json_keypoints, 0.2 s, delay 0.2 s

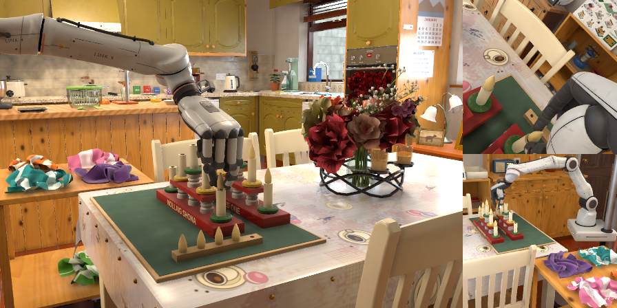R 754 98 904, 0 1 -100, 69 -73 -1, 9, tips 23 44 177, 23 84 178, 9 64 99, -14 59 88, -31 58 80. Camera 695 -864 1136, 8 98 -18, 100 -9 -1
{"arm": {"points": [753.8, 96.5, 1023.7, 744.1, 108.4, 903.8, 763.6, 87.6, 903.6], "thumb": [22.6, 44.2, 176.6], "index": [22.6, 84.4, 178.1], "middle": [9.5, 63.6, 99.3], "ring": [-13.8, 58.8, 88.3], "little": [-31.1, 57.6, 79.6]}}

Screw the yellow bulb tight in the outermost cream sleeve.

{"arm": {"points": [753.8, 96.2, 1023.6, 746.9, 105.1, 903.7, 760.6, 90.5, 903.5], "thumb": [7.2, 53.8, 176.1], "index": [37.4, 75.8, 178.0], "middle": [9.4, 63.5, 98.8], "little": [-30.6, 57.7, 79.2]}}
